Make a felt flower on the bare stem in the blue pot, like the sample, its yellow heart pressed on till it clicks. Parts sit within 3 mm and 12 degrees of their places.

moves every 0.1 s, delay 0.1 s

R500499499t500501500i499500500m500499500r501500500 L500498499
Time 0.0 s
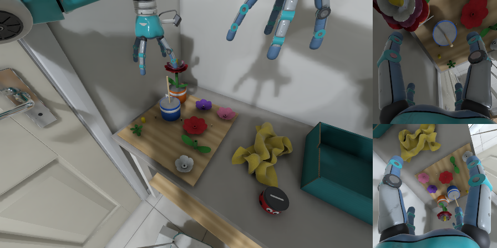C546 R544517324501600500406501533126t500427623i572500623m500572623r428500623e593471272 L478545368500600500594499467126t500573623i573500623m500427623r427500623e431500313 E519546

R501499496t500509500i491500500m500491500r509500500 L505501494
R504500492t500512500i488500500m500488500r512500500 L512506485501500501500
R510501484t500511499i489500499m500489499r511500499 L519512476502499502500
R516503476t500508499i490500499m500490499r510500499 L525516470
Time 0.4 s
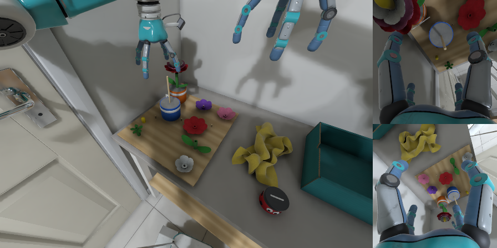C546 R545517322501600500406501533111t500438623i562500624m500562624r438500624e595471272 L481547364499600501594501467126t500573623i573500623m500427623r427500623e431502312 E519546

R521506467t500506500i489500500m500489500r511500500 L529521467501499501500
R525507461t500505500i488500500m500488500r512500500 L530526466501499502500
R526507458500500500500t500505500i488500500m500488500r512500500 L530528466502499502500
R527508458t500506500i488500500m500488500r512500500 L529528465502499502500
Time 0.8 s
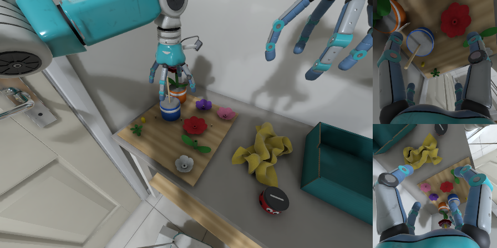C546 R557521305501600500406501533087t500447623i547500623m500547623r453500623e613476261 L496560348496600503595504469126t500573623i573500623m500427623r427500623e438512305 E519546

R527508458t500508500i488500500m500488500r512500500 L528526464501499502500
R527508458t500509500i488500500m500488500r512500500 L529525462501499502500e519513485
R527508458500500500500t500509500i488500500m500488500r512500500 L528523460501499502500
R526508458t500511500i488500500m500488500r512500500 L526520458501499502500
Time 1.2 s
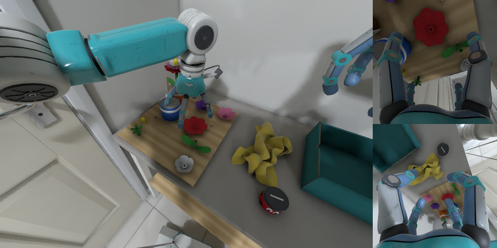C546 R569525287501600500406500533063t500457623i533500623m500533623r467500623e628479246 L509571331493600504595508470126t500573623i573500623m500427623r427500623e447519298 E519546

R524507461t500512500i488500500m500488500r512500500 L521518454500499502500
R521506466t500512500i488500500m500488500r512500500 L516516451500499503500
R515504475t500512500i494500500m500494500r506500500 L509514450500499503500
R510502484t500512500i495500500m500495500r505500500 L501512449500499503500e498517478
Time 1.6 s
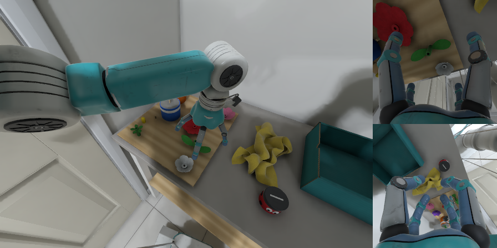C546 R577528273500600500406500533038t500470623i521500624m500521624r479500624e635479233 L516579313489599505595512472126t500573623i573500623m500427623r427500623e452524291 E519546

R505500491t500503500i497500499m500497499r503500499 L491510451500498503500e490517480
Rt500509496i483500492m500483492r517500492 L483508452e483517478
Rt500504500i499500500m500499500r501500500 L477506456499499502500e478516479
Rt500508497i491500496m500491496r509500496 L473506460499499503500e476514480
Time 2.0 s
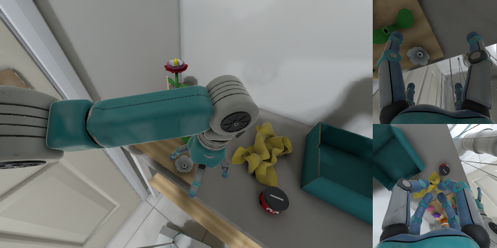C546 R579528270500600500406500533018t500480621i512500620m500512620r488500620e638478228 L511583292486599504595515474126t500573623i573500623m500427623r427500623e448532281 E519546

Rt500514493i483500490m500483490r517500490 L473504466e476512482
Rt500500501i501500500m500501500r499500500 L476502473499499502500e478509486
Rt500494504i511500505m500511505r489500505 L483502482
hold
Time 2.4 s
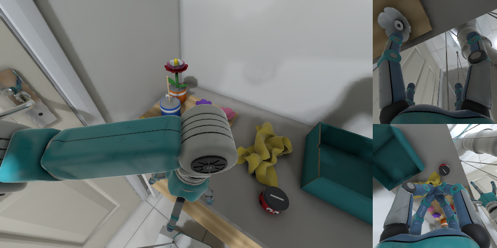C546 R579528270500600500406500533013t500485621i511500620m500511620r489500620e638478228 L499585278482598503595518475126t500573623i573500623m500427623r427500623e437537272 E519546

R500499500 L499499498
hold
hold
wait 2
R500498499 L500498500
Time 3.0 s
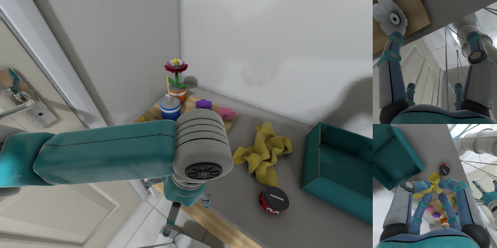C546 R579528270500600500406500533023t500481623i518500623m500518623r483500623e638478228 L499585277482598502595518475126t500573623i573500623m500427623r427500623e436537272 E519546

hold
hold
hold
B500500503
B501500510
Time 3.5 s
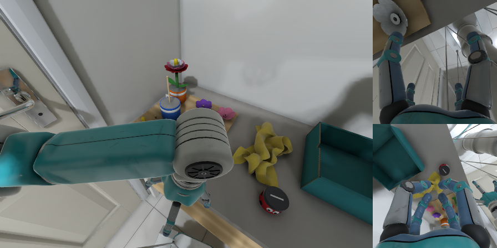C546 R579528270500600500406500533023t500481623i518500623m500518623r482500623e638478228 L499585277482598502595518475126t500573623i573500623m500427623r427500623e436537272 E519546

B503500521
R499499499 B504501532
R499499500 B505501542
B506502550
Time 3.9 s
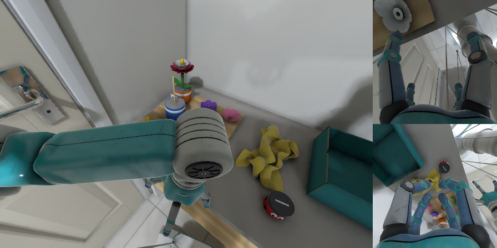C546 R579528271500600500405500531023t500481623i518500623m500518623r482500623e638478231 L498585278482598502595518476126t500573623i573500623m500427623r427500623e436537272 E519546

B507504557
R499499501 L499499500 B508505562
B509507565
B509509567
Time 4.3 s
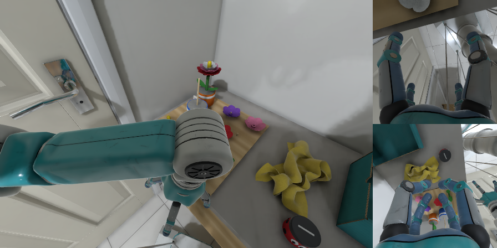C546 R573530277500600500405500530023t500481623i518500623m500518623r482500623e632480238 L492586282482598502596518477126t500573623i573500623m500427623r427500623e430539275 E519546

B509511568
B510513569
B512516567
B512517564
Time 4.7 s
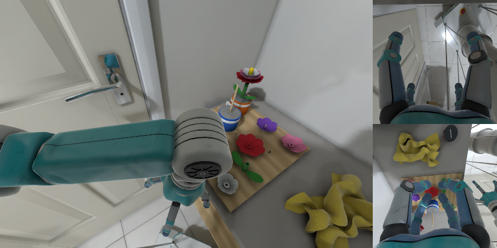C546 R570532278500600500404500527023t500481623i518500623m500518623r482500623e631482245 L489588280482598501596518481126t500573623i573500623m500427623r427500623e426541270 E519546

B512519561
B511521553
B510523546
B509525540
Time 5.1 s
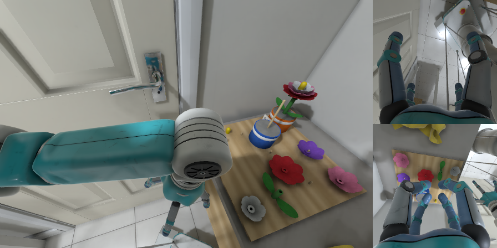C546 R573533274500600500404500528023t500481623i518500623m500518623r482500623e634483240 L493590277482598501596518480126t500573623i573500623m500427623r427500623e429542267 E519546

B507526534
R500499499 B505528525
B504530517
B503531509
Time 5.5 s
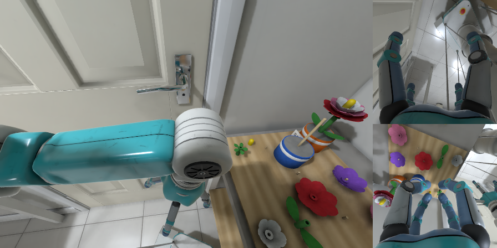C546 R576531272500600500405500531023t500481623i518500623m500518623r482500623e635481233 L495588277482598502596518477126t500573623i573500623m500427623r427500623e432540270 E519546

R500499499 B501532501
hold
hold
hold
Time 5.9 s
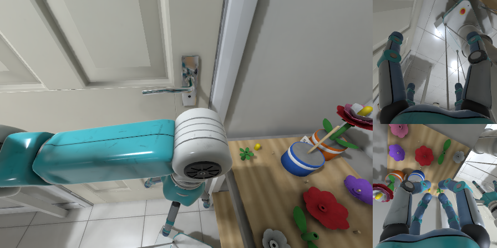C546 R574532268500600500406500534023t500481623i518500623m500518623r482500623e632482225 L494589276482598502595518474126t500573623i573500623m500427623r427500623e431541271 E519546

hold
hold
hold
hold
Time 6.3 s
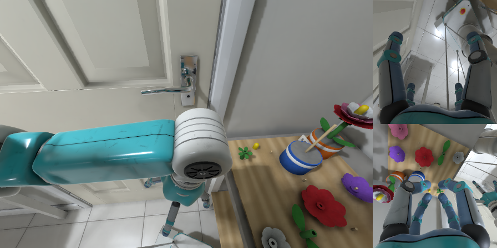C546 R577531269500600500406500533023t500481623i518500623m500518623r482500623e635481227 L496588277482598502595518475126t500573623i573500623m500427623r427500623e434540271 E519546

B500500500 E498500
E484500
E458500
R499499500 L499499499 E426500
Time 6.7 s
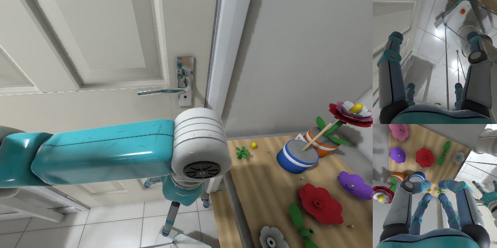C546 R575529272500600500405500531023t500481623i518500623m500518623r482500623e635479232 L495586278482598502596518477126t500573623i573500623m500427623r427500623e432538271 E518546

R498498498 L498498497 E395500
R499498499 L499498498500499500500 E371500
E357500
R500499500 L500499500500500500500 E356500
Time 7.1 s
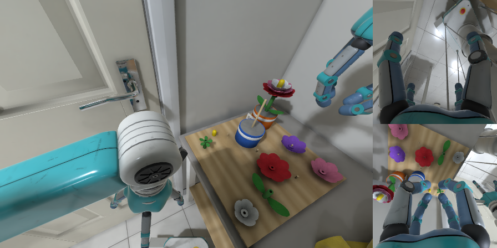C546 R558535295500600500400500500023t500481623i518500623m500518623r482500623e627486275 L480592276482598496598518508126t500573623i573500623m500427623r427500623e422545250 E496546

R501499498 L500499499 E367500
E390500
R502499499 L501499500 E421500
L500499501500501500500 E455500
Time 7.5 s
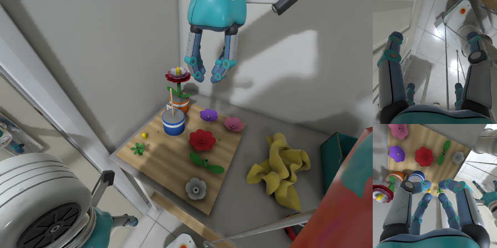C546 R512531314500600500418500442023t500481623i518500623m500518623r482500623e580481338 L459588253488598487576518563126t500573623i573500623m500427623r427500623e427540199 E461546

hold
hold
hold
hold
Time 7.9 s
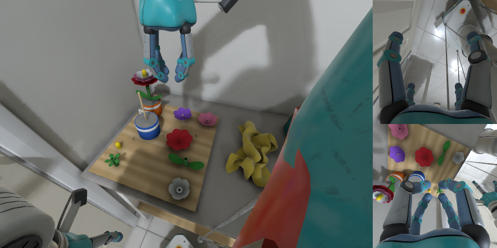C546 R494533313500600500432500427023t500481623i518500623m500518623r482500623e555483350 L454589242491598485562518577126t500573623i573500623m500427623r427500623e434542183 E453546

hold
hold
R501503499
R501509497
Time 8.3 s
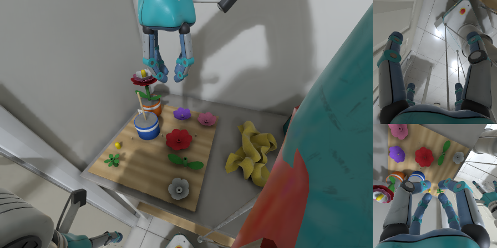C546 R493533313500600500432500427023t500481623i518500623m500518623r482500623e555483350 L454589242491598485561518577126t500573623i573500623m500427623r427500623e434542182 E452546

R502519495
R503528494
R504537493
R504543491 L501499500
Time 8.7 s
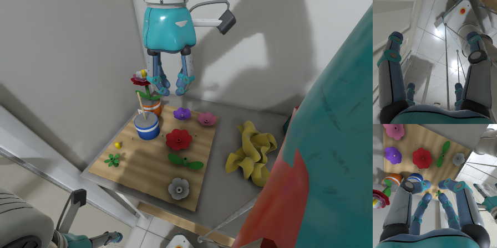C546 R494543311500600500432500427023t500481623i518500623m500518623r482500623e556491348 L454589242491598485561518577126t500573623i573500623m500427623r427500623e434542183 E452546

R504546490
R504546490
R504546490
R504544490
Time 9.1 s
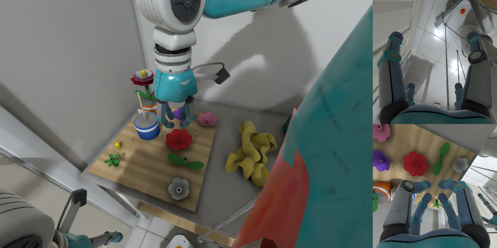C546 R495562307500600500432501426023t500481623i518500623m500518623r482500623e556500345 L454589242491598485561518577126t500573623i573500623m500427623r427500623e434542183 E452546

R504539491
R503532493
R502522495
R501512497
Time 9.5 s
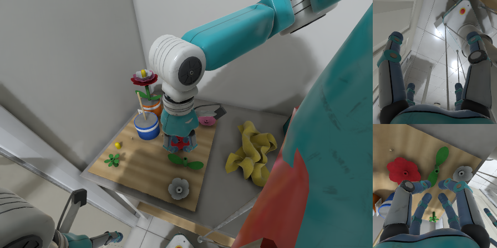C546 R497581303500600500432500426023t500481623i518500623m500518623r482500623e557511339 L454589242491598485561518577126t500573623i573500623m500427623r427500623e434542183 E452546

R501505499
hold
R501499499
hold
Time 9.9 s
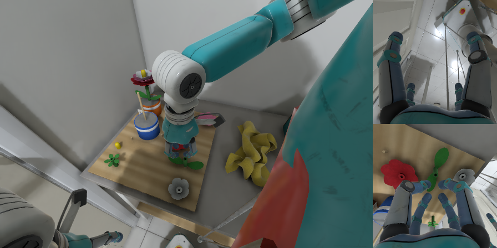C546 R497583303500600501432501426023t500481623i518500623m500518623r482500623e557511338 L454589242491598485561518577126t500573623i573500623m500427623r427500623e434542183 E452546

hold
R502502500
R503506500
R506512500
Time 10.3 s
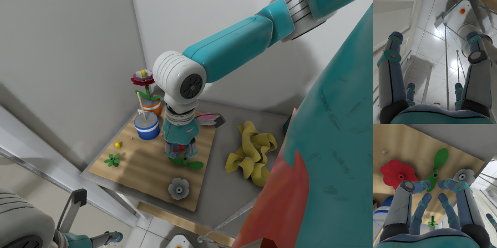C546 R498584303500600500432500426023t500481623i518500623m500518623r482500623e557512338 L454589242491598485561518577126t500573623i573500623m500427623r427500623e434542183 E452546

R507517500
R505520500
R503520499
R501515499
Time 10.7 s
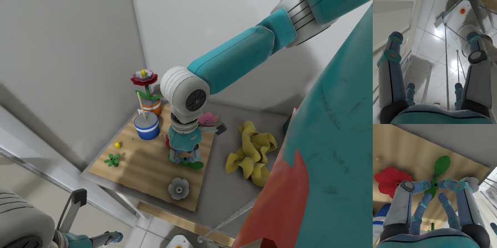C546 R500591303500600500432500426023t500481623i518500623m500518623r482500623e559514336 L454589242491598485561518577126t500573623i573500623m500427623r427500623e434542183 E452546

R500509500
R500504500
hold
hold
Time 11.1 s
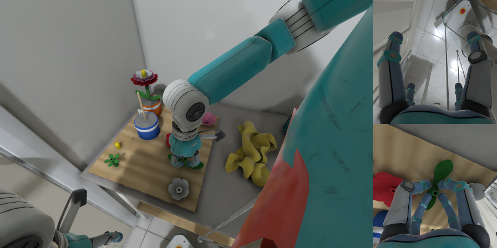C546 R500597303500600500432500426023t500481623i518500623m500518623r482500623e559517335 L454589242491598485561518577126t500573623i573500623m500427623r427500623e434542183 E452546

Rt500504500i496500500m500496500r504500500
Rt500505500i495500500m500495500r505500500
Rt500505500i495500500m500495500r505500500
Rt500505500i495500500m500494500r505500500
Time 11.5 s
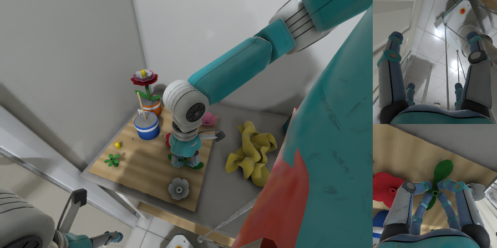C546 R500597303500600500432500426016t500485623i514500623m500515623r486500623e559517335 L454589242491598485561518577126t500573623i573500623m500427623r427500623e434542183 E452546

Rt500502499i497500499m500497499r503500499
Rt500504498i494500497m500494497r506500497
hold
Ri495500498r505500498
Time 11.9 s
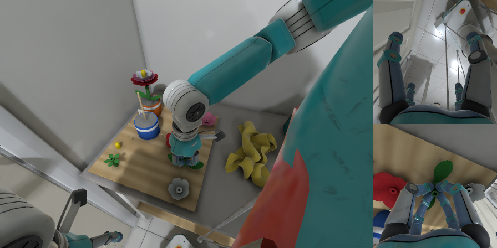C546 R500597303500600500432500426010t500488623i511500623m500511623r489500623e559517335 L454589242491598485561518577126t500573623i573500623m500427623r427500623e434542183 E452546

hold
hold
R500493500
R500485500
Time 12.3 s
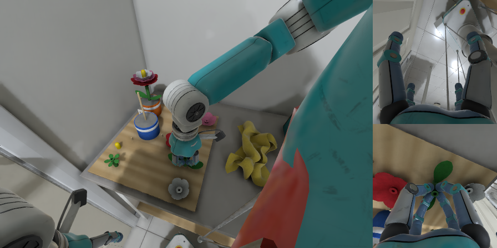C546 R500596303500600500432500426009t500489622i511500623m500511623r489500623e559516335 L454589242491598485561518577126t500573623i573500623m500427623r427500623e434542183 E452546

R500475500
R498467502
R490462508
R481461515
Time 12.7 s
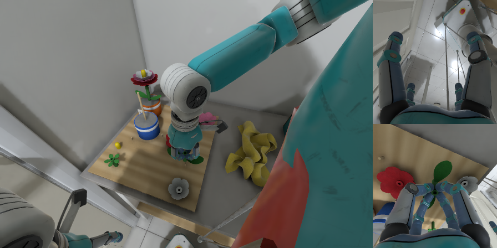C546 R500587303500600501432500426009t500489622i511500623m500511623r489500623e559512338 L454589242491598485561518577126t500573623i573500623m500427623r427500623e434542183 E452546

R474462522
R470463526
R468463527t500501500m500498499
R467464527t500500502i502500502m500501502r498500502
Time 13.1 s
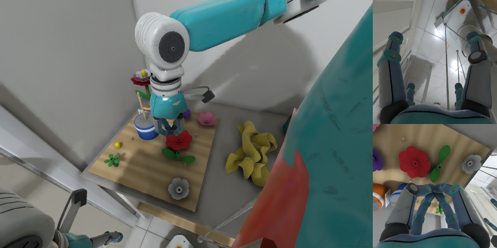C546 R487568314500600501432500426005t500491622i508500622m500509621r492500622e550501344 L454589242491598485561518577126t500573623i573500623m500427623r427500623e434542183 E452546

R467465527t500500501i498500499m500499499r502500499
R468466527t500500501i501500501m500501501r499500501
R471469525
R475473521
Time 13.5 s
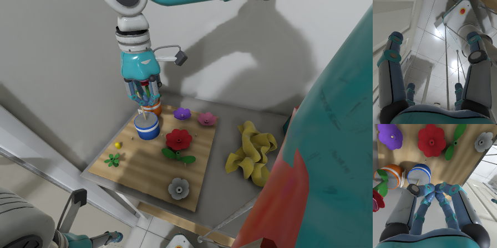C546 R474555325500600500432500426005t500490623i509500622m500509622r491500622e543495346 L454589242491598485561518577126t500573623i573500623m500427623r427500623e434542183 E452546

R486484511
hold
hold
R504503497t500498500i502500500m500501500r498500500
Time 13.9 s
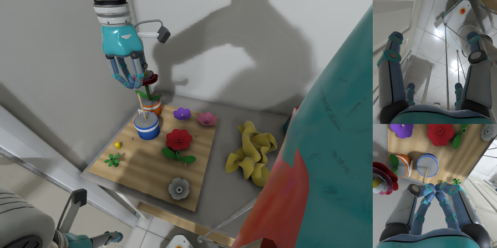C546 R467548330500600500432500426006t500491623i510500623m500510623r491500623e538491346 L455589242491598485561518577126t500573623i573500623m500427623r427500623e434542183 E452546

R507509493t500491500i509500500m500508500r491500500
R513517487
R519525483
R525533478
